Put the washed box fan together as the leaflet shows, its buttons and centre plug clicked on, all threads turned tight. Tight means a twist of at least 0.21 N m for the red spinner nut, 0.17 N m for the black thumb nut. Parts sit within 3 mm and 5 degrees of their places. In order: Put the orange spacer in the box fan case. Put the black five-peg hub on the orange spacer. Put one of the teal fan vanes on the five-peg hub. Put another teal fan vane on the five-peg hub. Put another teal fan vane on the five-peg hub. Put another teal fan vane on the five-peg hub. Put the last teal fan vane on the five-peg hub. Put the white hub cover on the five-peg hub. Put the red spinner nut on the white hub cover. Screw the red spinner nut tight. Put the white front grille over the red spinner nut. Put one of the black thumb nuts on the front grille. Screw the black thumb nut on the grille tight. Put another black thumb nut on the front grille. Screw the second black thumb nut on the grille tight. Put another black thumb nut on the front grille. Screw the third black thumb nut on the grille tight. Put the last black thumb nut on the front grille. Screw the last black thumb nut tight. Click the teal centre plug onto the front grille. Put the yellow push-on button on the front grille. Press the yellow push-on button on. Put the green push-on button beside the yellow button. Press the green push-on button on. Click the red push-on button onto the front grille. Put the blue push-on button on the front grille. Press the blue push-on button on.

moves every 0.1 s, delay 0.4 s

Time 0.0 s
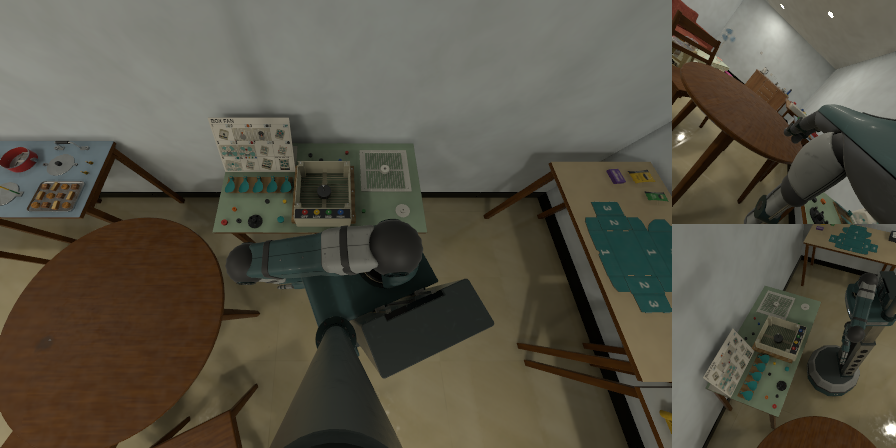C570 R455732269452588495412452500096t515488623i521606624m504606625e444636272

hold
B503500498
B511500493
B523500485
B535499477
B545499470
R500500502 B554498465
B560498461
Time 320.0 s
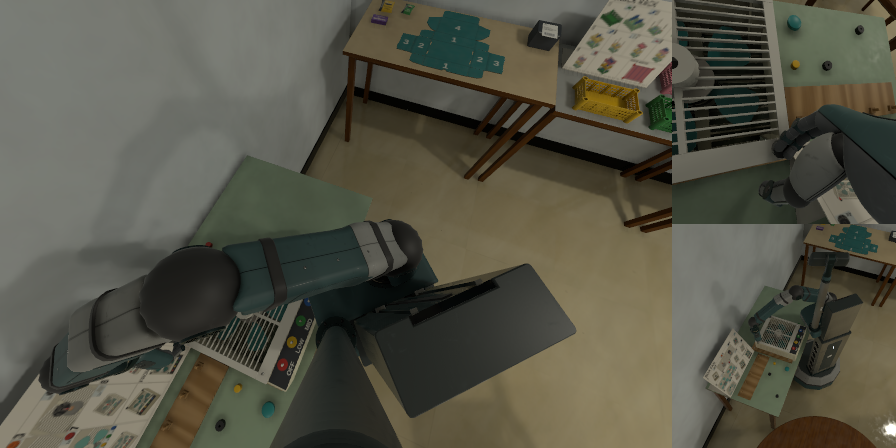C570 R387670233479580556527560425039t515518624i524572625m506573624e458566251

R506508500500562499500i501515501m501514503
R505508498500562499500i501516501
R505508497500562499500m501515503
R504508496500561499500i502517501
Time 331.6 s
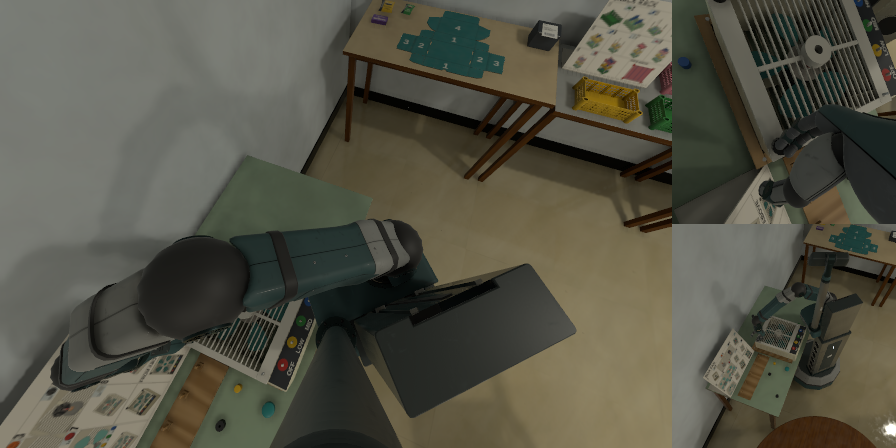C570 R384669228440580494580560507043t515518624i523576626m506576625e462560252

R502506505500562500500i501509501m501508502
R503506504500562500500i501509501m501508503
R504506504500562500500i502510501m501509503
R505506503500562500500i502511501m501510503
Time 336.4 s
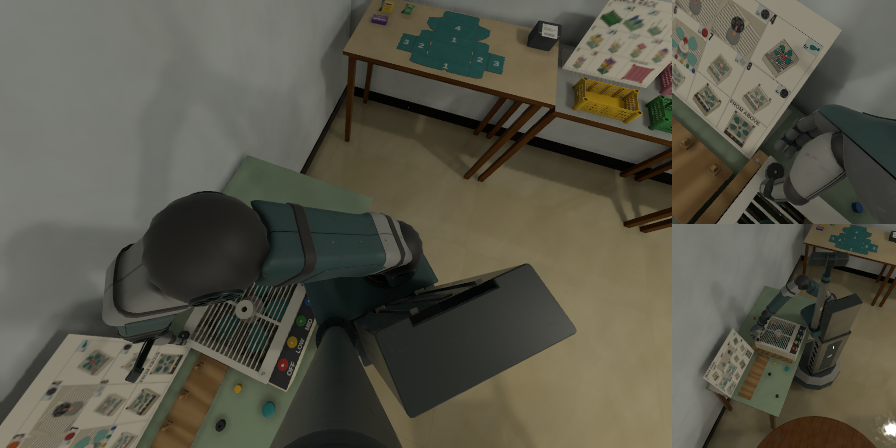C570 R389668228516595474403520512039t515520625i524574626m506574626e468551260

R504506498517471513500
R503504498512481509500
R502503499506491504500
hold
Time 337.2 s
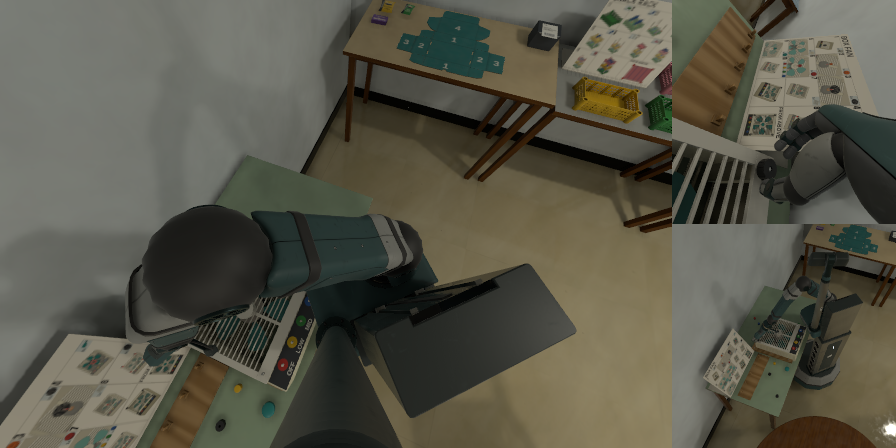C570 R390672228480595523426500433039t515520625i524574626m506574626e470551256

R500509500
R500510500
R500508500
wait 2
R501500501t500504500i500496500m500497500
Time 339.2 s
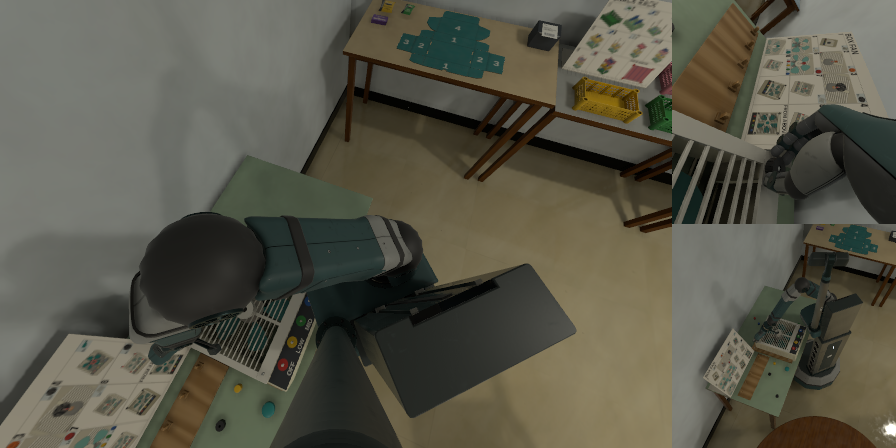C570 R389676228480595523425500433020t515529625i524564626m506563625e467553255

R499500502495508496500t503514497
R499500502495509496500t504515496i499493498m500494498
R499500502495509496500t505516496
R499501502495509497500t505517495i499495499m499492497
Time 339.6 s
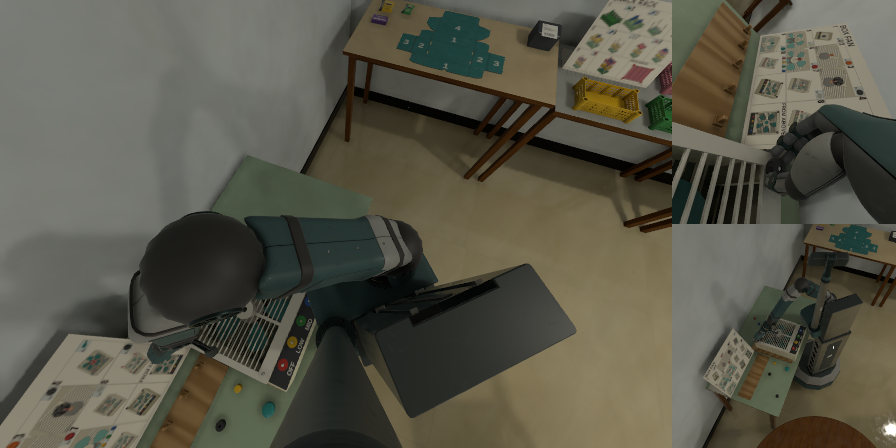C570 R389676228485597519421500439019t514529624i524563626m506563625e467553256

R499500502494509497500t505518495m499491497
R499500502494509497500t506519494i499496499m499490496
R498500502494509497500
R498500502494509498500t502519494i499494498m500488496
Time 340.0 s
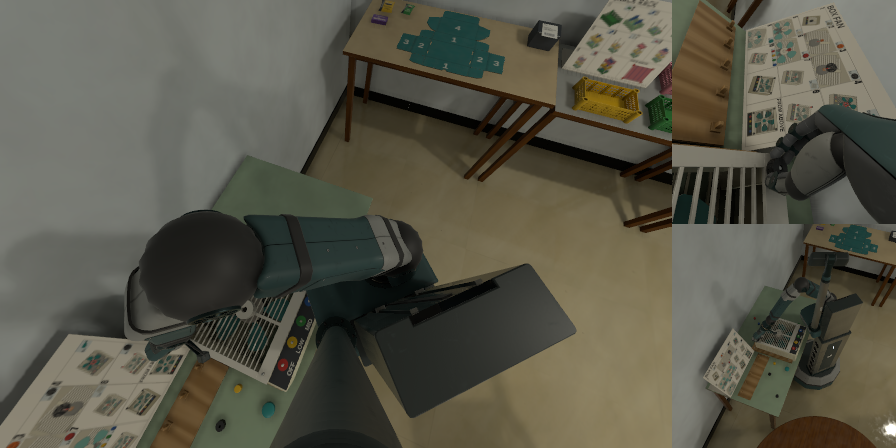C570 R389676228493599513414500449017t513529624i524558625m507564625e467553256

R498500502494509498500
R499500502494509498500t501520493i499494498m500487495
R499500503494509498500t502522492
R499500503494509498500
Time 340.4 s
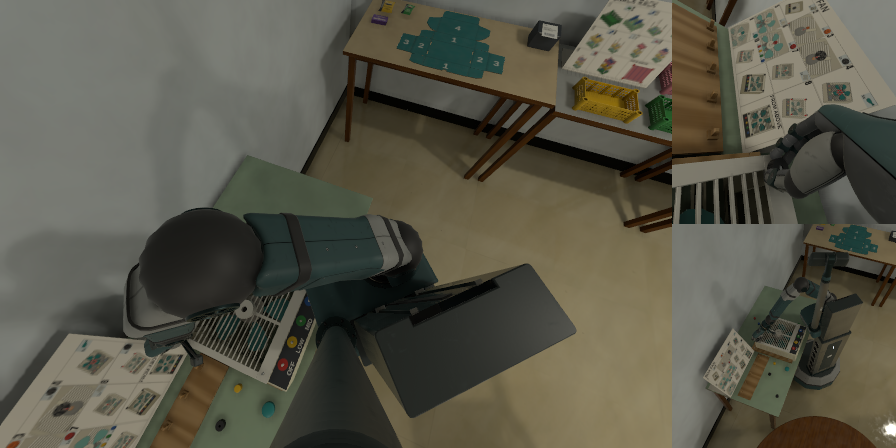C570 R389676228498600506408500461014t517532624i523558625m506563625e466554257

R499500503494509499500
R499500503494509499500
R499500503494509499500
R499500503494509499500
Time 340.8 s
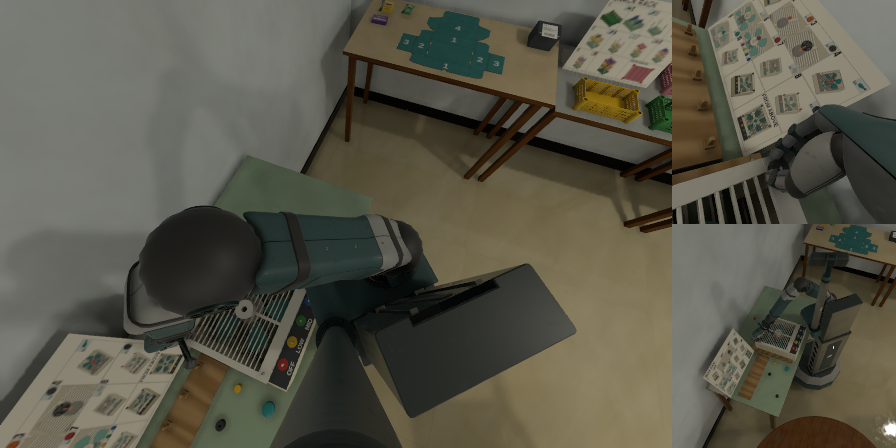C570 R389676228501600497404500473013t515532624i524556625m507563625e466554257

R499500503495507499500
R499500503498503500500t505522492m498486494
hold
hold
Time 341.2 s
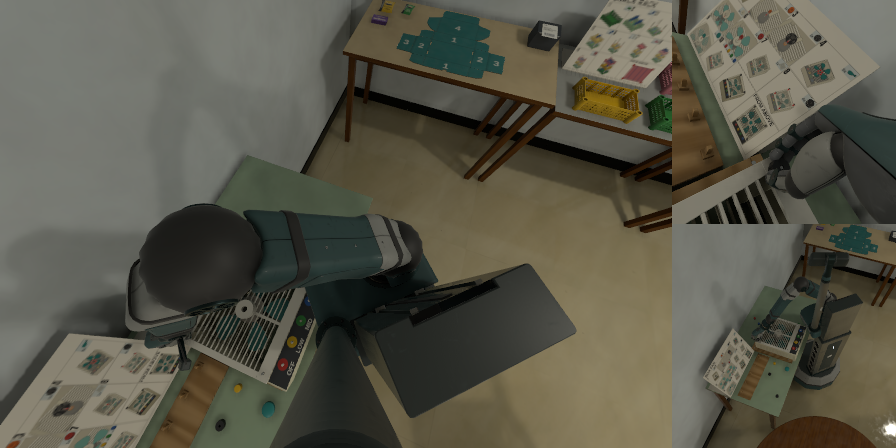C570 R389676228502599488401500486013t514532624i524556625m507564625e466553258

Rt504515496i499497499m500490497
Rt501503499i500499499m500498499
Rt500498500i500502500m501501500
Rt500497500i500504500m500504500
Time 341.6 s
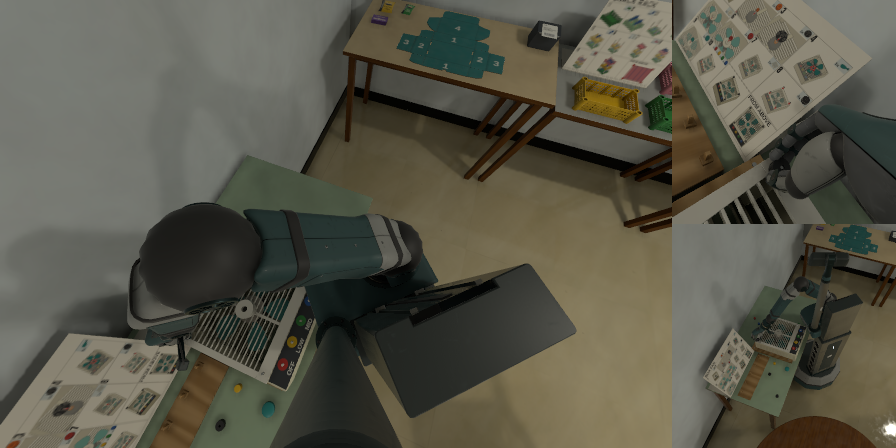C570 R389676228501599484400500491013t514532624i524556625m506563625e466553258

Rt500494500i500509500m500507500
Rt500489500i501516500m500513500
Rt501490500i500515500m500509500
Rt501495500i499508500m500503500
Ri499501500m500498500
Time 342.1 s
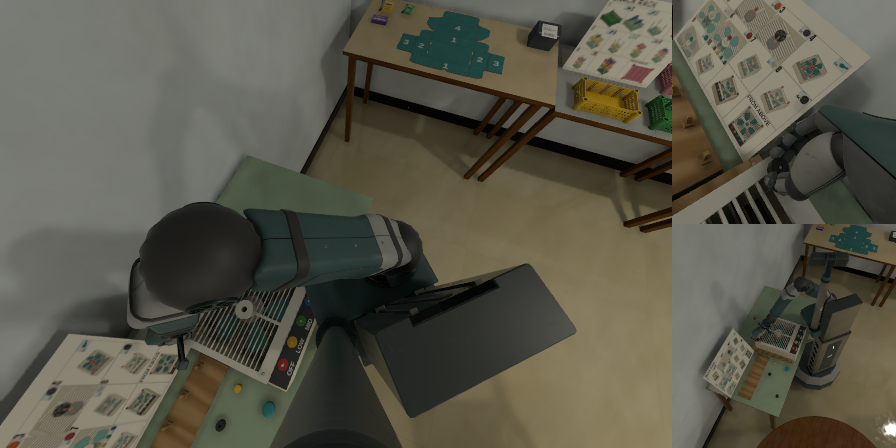C570 R389676228501599484400500491019t514528624i524560625m507566625e466553258

hold
R500500500501499500500
R500499499505494500500
R501499498508489501500
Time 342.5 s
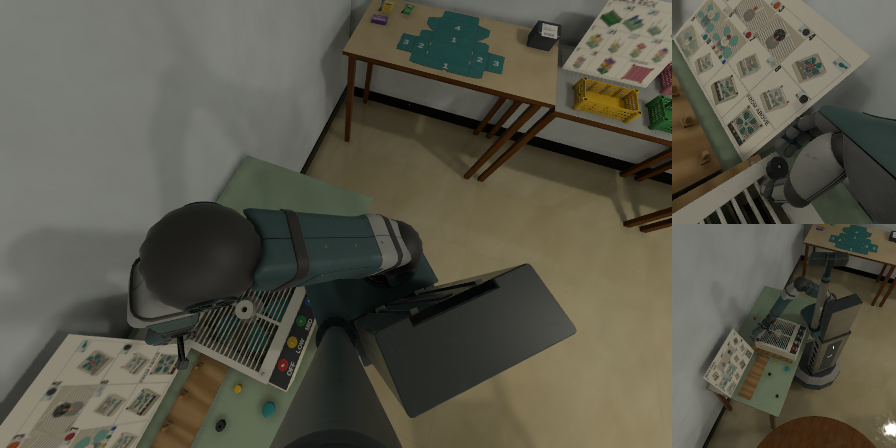C570 R389676229501599484400500491041t515519624i524575625m507575625e466553258

R501499498510486502500
R501499498511484503500
R501500498511484503500
R501500498510484504500
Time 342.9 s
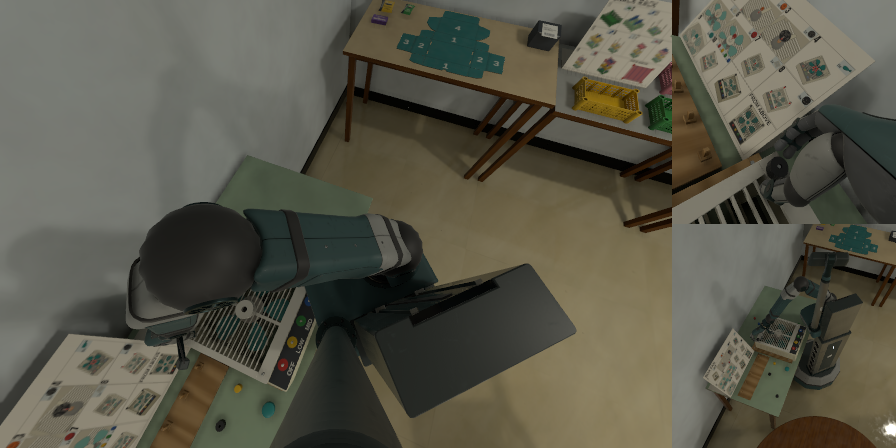C570 R389676228502599489401501485039t515519624i524573625m507574625e466554258

R502500498510485504500
R502500498510485505500
R502501498510484506500
R502501498509485506500
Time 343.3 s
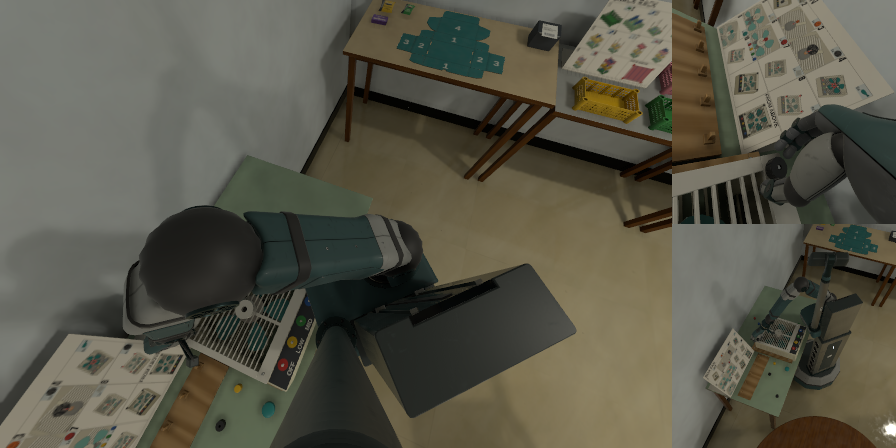C570 R389676228499600504407500463039t515519624i524573625m507574625e467553257

R502502499508487506500
R502501499506490505500
R502501500504494503500
hold
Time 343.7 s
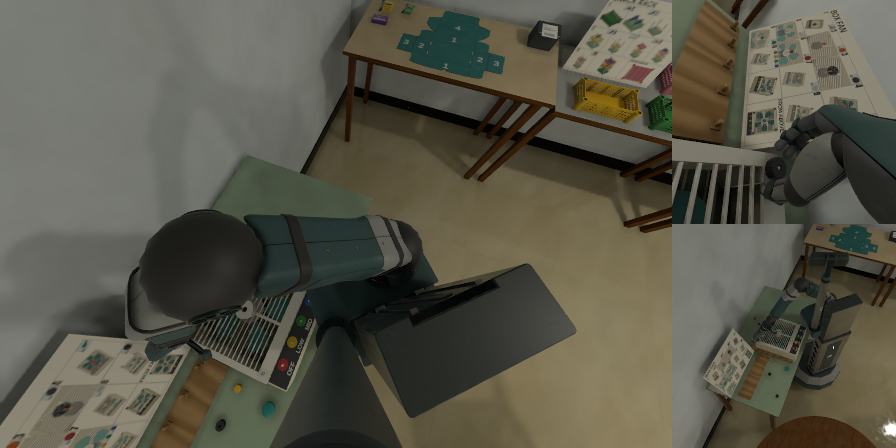C570 R389676228488598517418500443039t515520624i524573625m507574625e467553256

R500500500
Rt500505500i500496500m500495500
hold
Rt500505500m500495500
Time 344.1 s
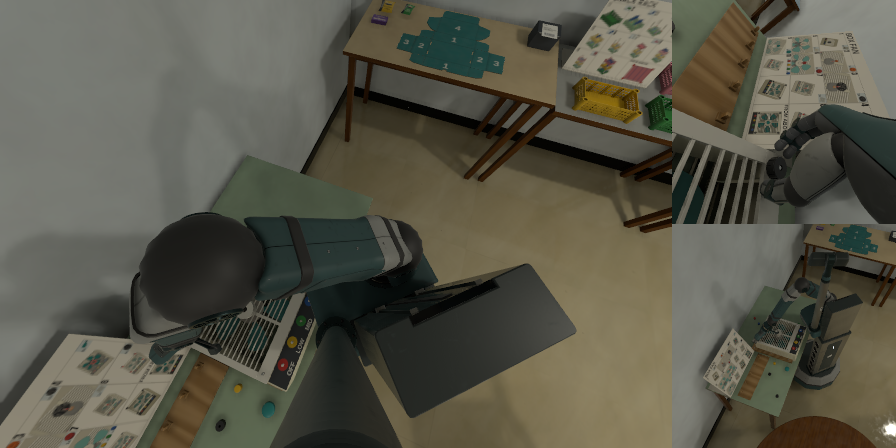C570 R389676228480595523426500433039t515520624i524573625m507574625e467553255

Rt500504500i500497500m500495500
Rt500504500i500497500m500495500
Rt500505500i500497500m500495500
Rt500505500i500497500m500495500
Rt500506500i500497501m499500500
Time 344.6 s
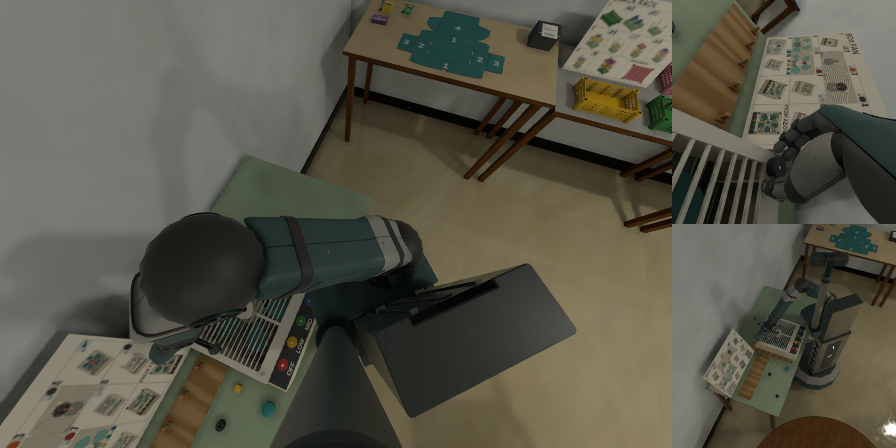C570 R389676228480595523425500433031t515523624i524570625m507569625e467553255

Rt500506500i500497501m500501500
Rt500506499i500496500
Rt501501500i500494500
Rt501504499i500497499m500498499
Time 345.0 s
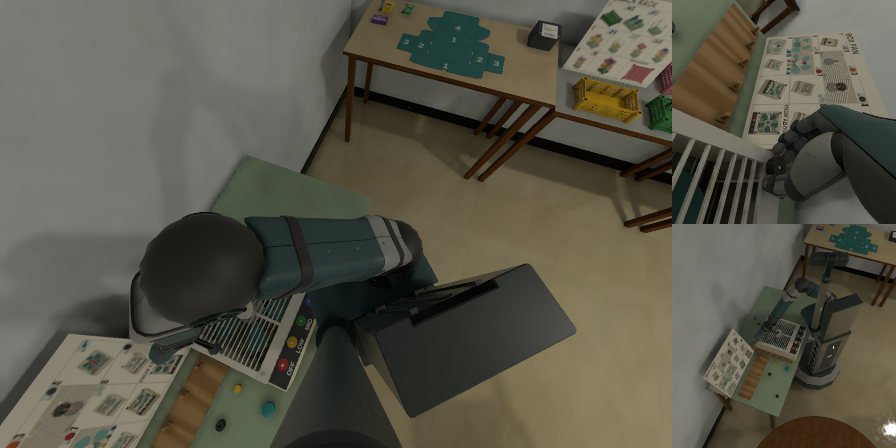C570 R389676228480595523425500433025t515526625i524566625m507564626e467553255

Rt501516496i499492498m499493498
Rt502527491i498488496m499489496
Rt503531488i498485495m499488495
hold
Ri497484494m500487494
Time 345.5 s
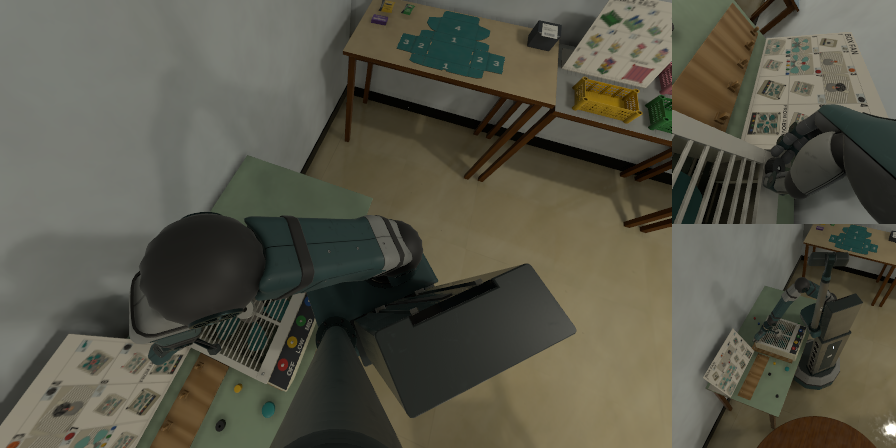C570 R389676228480595523425500433020t515528625i524564626m507564625e467553255

Rt504530488
hold
hold
R499501501498503498500
R499501502496507496500
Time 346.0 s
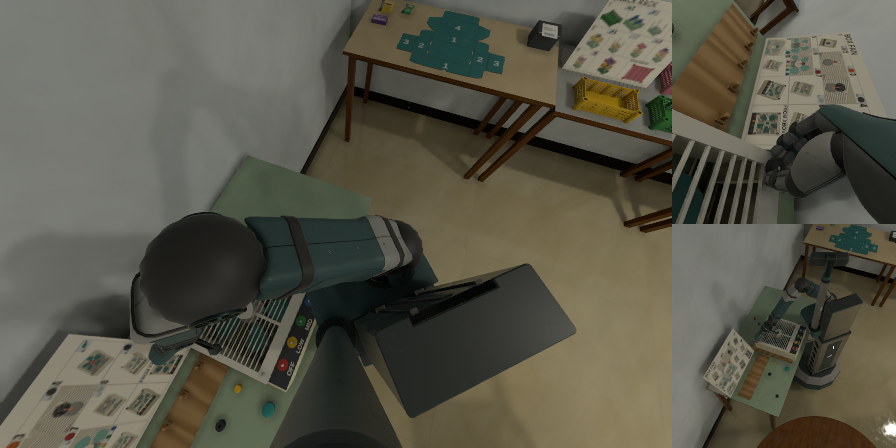C570 R389676228479595522425499433017t514530625i524563626m507562625e467553255

R498501502495509495500
R498501502495509495500
R498501502495509496500t506531487i499492497m498486494
R498500502495509496500
R498500502495509496500
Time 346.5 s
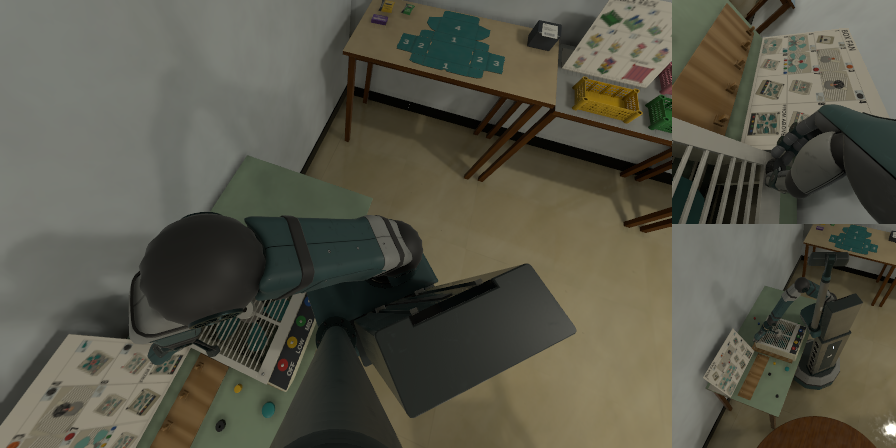C570 R389676228483596520422499437017t514530625i523562625m507562625e467553255

R498501502494509497500
R499500502494509497500
R499500502494509497500
R498501502494510497500
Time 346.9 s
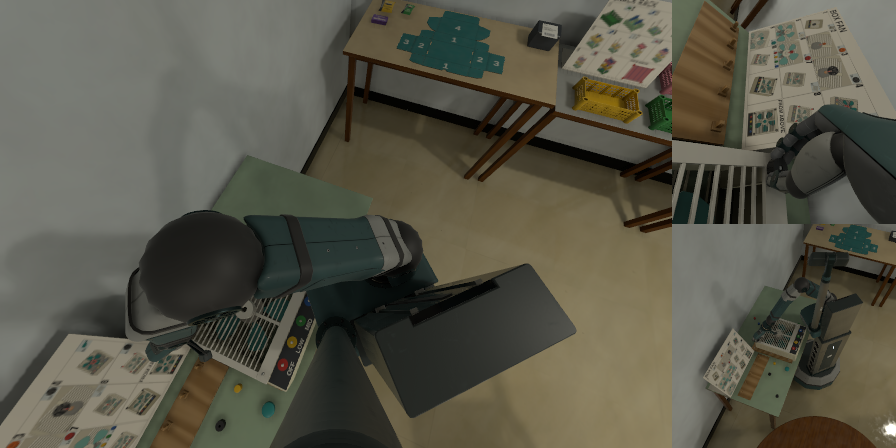C570 R389676228491599515415500447014t512531624i523558624m506563625e467553256

R499500502494510497500
R499500502494509498500t510530488i499493498m500484493
R499500502494509498500
R499500502494509498500
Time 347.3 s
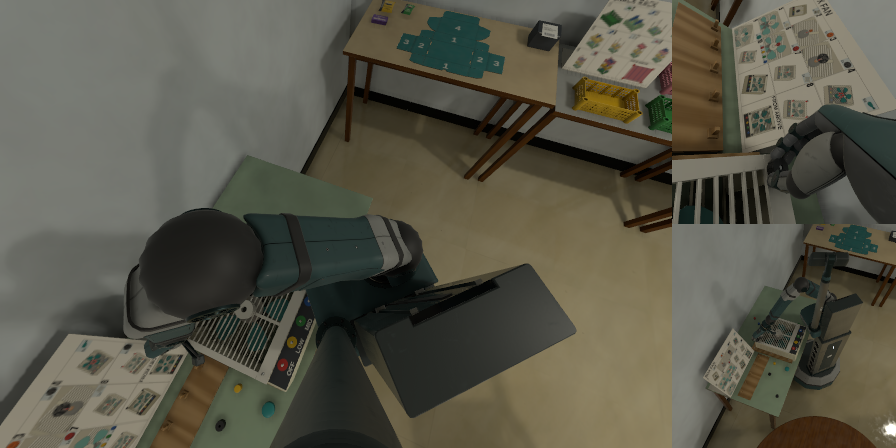C570 R389676228497600507409500458014t511531624i523558624m506564625e467553257

R499500502494509498500
R499500502494509498500
R499500502494510499500t512529488
R499500503494509499500
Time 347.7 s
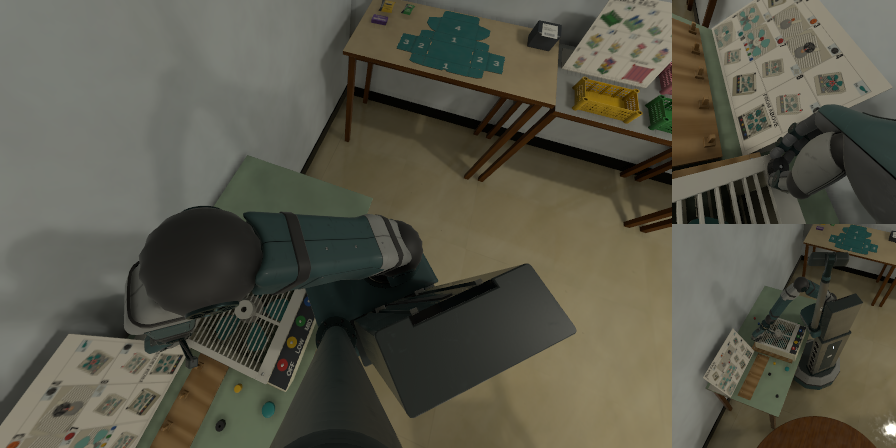C570 R389676228500600499404500471014t510532624i524558624m506564625e466554257

R499500503494508499500t514529488
R499500502496506499500
hold
hold
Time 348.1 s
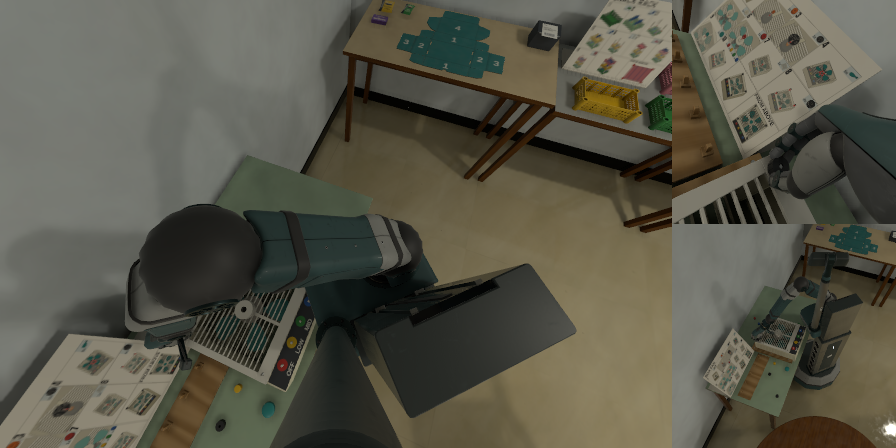C570 R389676228502599490401500483014t510532624i524558625m507564625e466554258

Rt512523492i498494498m499486495
Rt504508498i499498499m499495498
Rt500499500i500501500m500501500
Rt500497500i500503500m500503500
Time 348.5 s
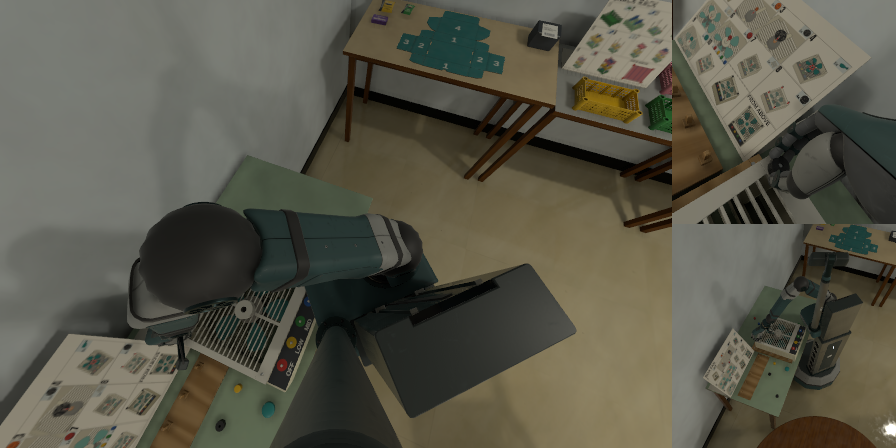C570 R389676228501599484400500491014t510532624i524558625m507564625e466554258

Rt501495500i500505500m501505500
Rt504487500i501515500m500512500
Rt505489500i500516500m500513500
Rt504494500i499511500m499506500
Ri499502500m500498500
Rm500495500
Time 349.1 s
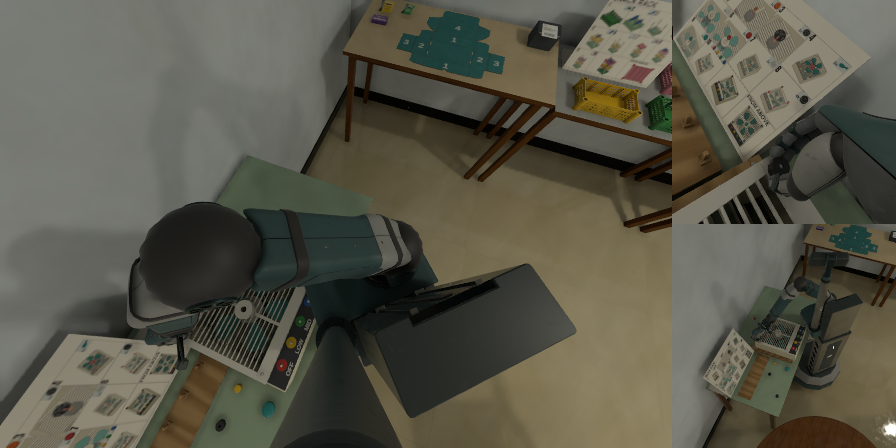C570 R389676228502599484400500491021t509529624i525561625m507568625e466554258

R501499500
R501493500
R500487500
R500489500
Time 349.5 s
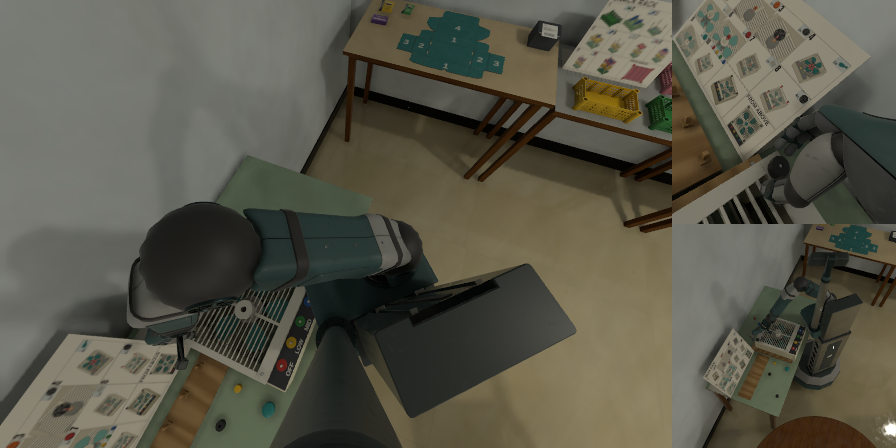C570 R389676229502599484400500492042t514519624i524575625m507577625e466554258

hold
hold
hold
hold
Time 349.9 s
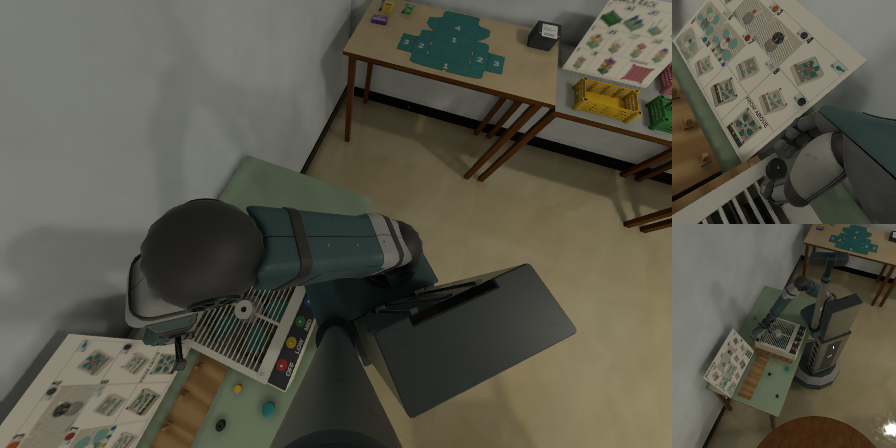C570 R389673229502599484400500492039t514519624i524574625m507574625e468552259

B495500501
B486500503
B475500505
B466500507
B458500509
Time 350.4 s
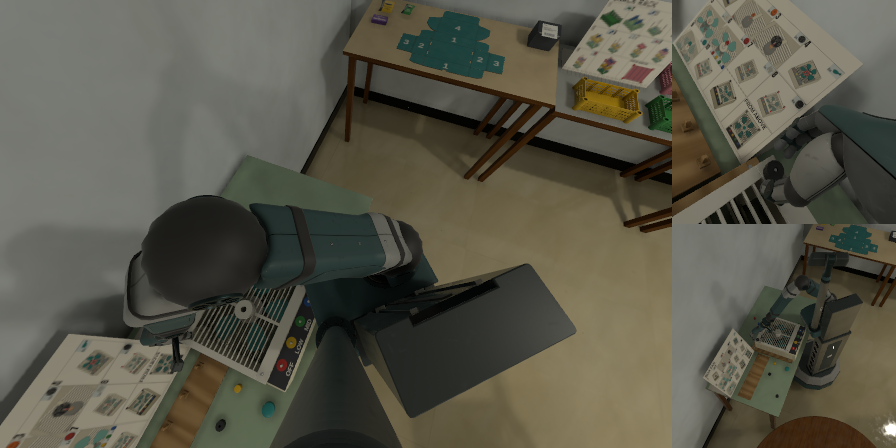C570 R389672229502599484400500492039t514519624i524574625m507574625e468551259

B450499511
B443499512
B437499512
B433499512
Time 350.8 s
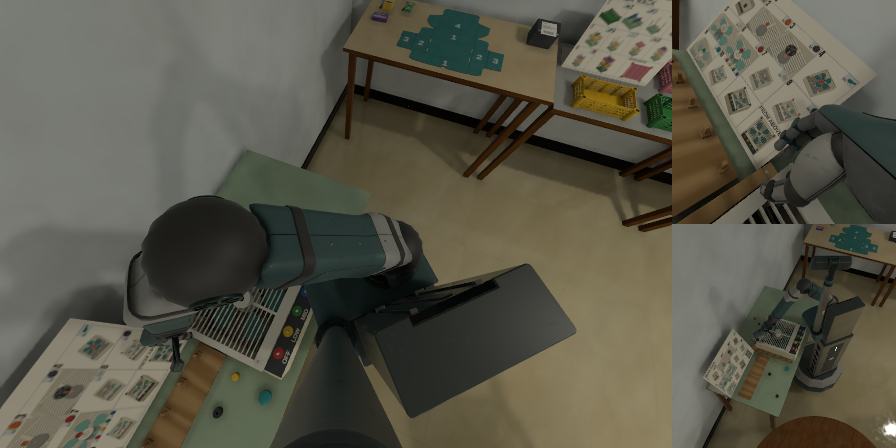C570 R389672228502599484400500492039t514519624i524574625m507574625e468551259

B430499514
B430499513
B431499513
B433499513
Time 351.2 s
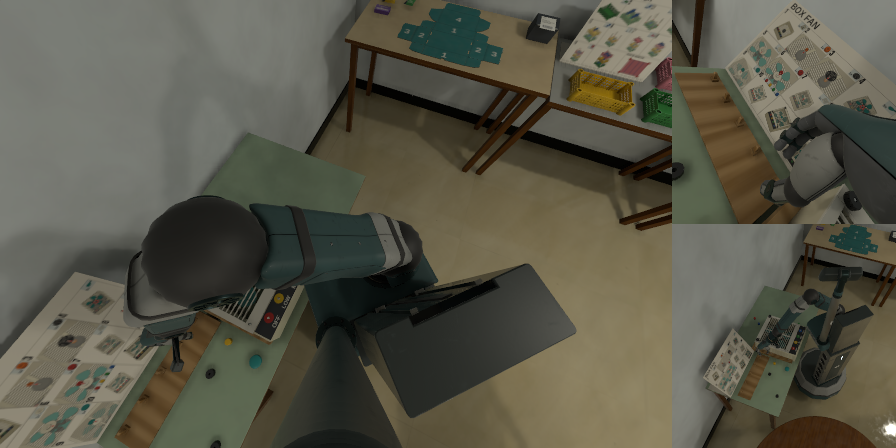C570 R389672228502599484400500492039t514519624i524574625m507574625e468551259

B436499513
B441499512
B448500510
B455500508
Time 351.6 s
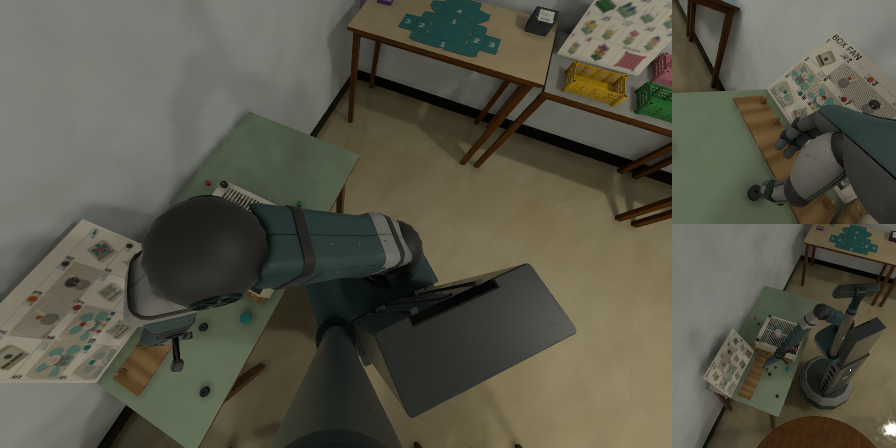C570 R389672229502599484400500492039t514519624i524574625m507574625e468551259

B464500507
B473500507
B483500504
hold
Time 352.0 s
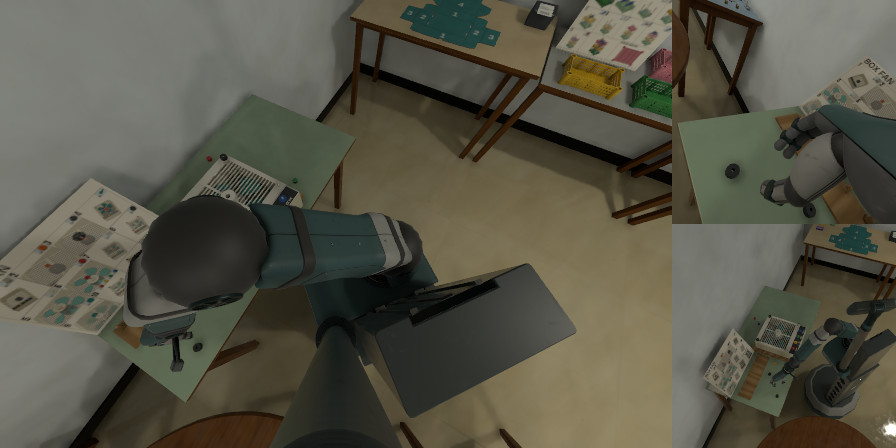C570 R389672229502599484400500492039t514519624i524574625m507574625e468551259

hold
hold
R498503502t501502500i499500500m500499500 B499500500
R496507503500501500500t501511499i499495500m499495499
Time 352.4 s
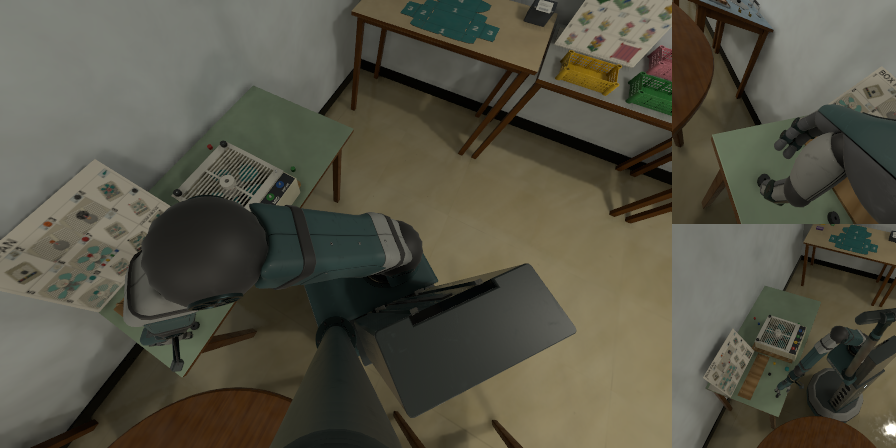C570 R389672229502599484400500492039t514519624i524574625m507574625e468551259

R495509505t501503500i500499500m500498500
R494509505t501512497i500494499m500494498
R493510505502498501500t500497501i500500501m500501501
R493513505505494501500i500500501m500501501
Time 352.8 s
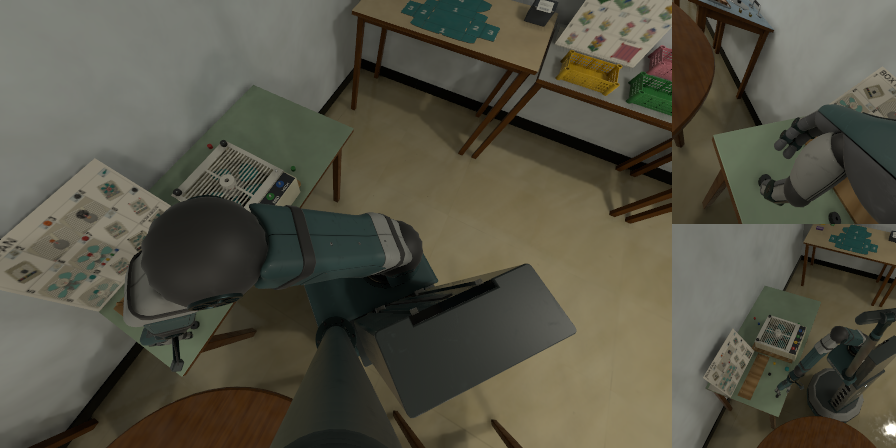C570 R388673229502599484400500492039t515520624i524574625m507573625e468552259

R490517507508490502500
R489520509510489502500
R489519509508491501500t500499500
R491516507505495501500
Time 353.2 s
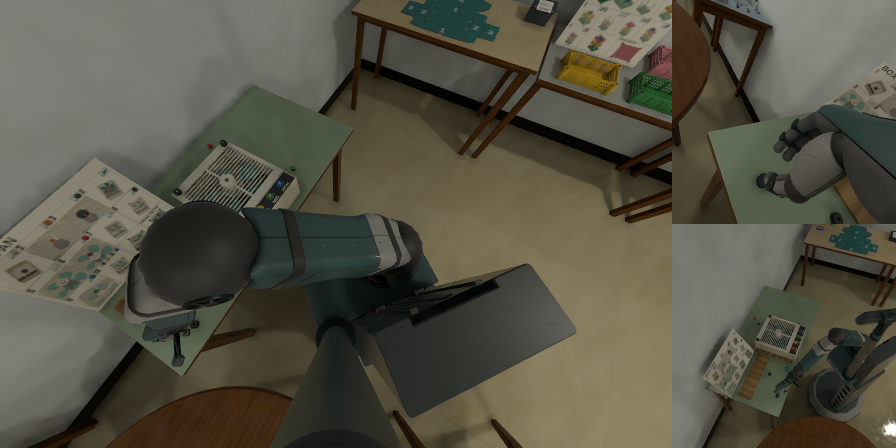C570 R386677231501599485400500492025t516529623i524569625m506569624e464555259

R495509504502498501500
R498503502501499501500
hold
R501499501500500500500
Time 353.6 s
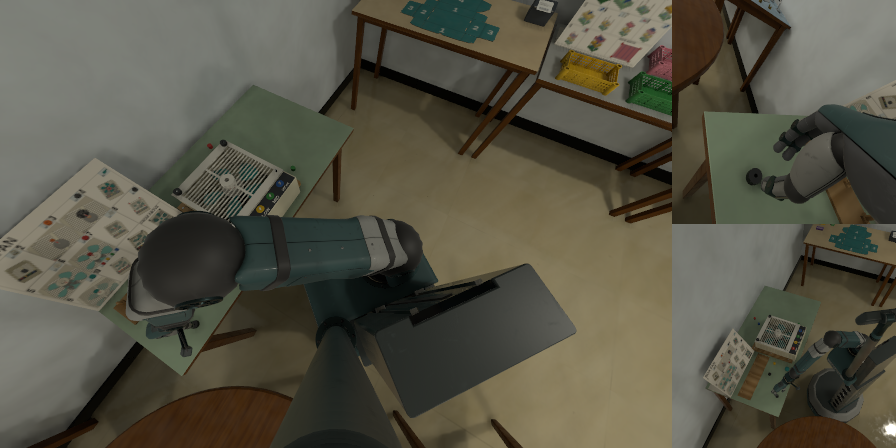C570 R381685234501600498402500478033t515523625i524571626m506571625e459561259

R500502500
R497514499
R495528498
R495536498
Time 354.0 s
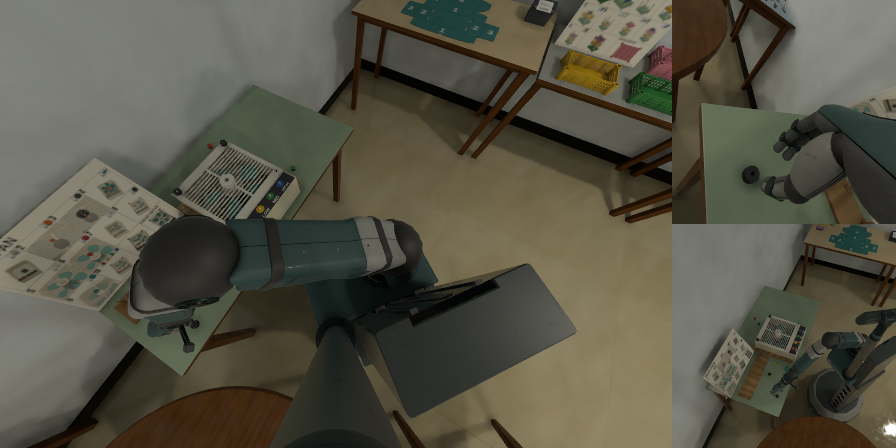C570 R380687235500600500403500475033t515523625i524571626m506571625e457563259

R496535499
R498527500
R499518500
R500509500
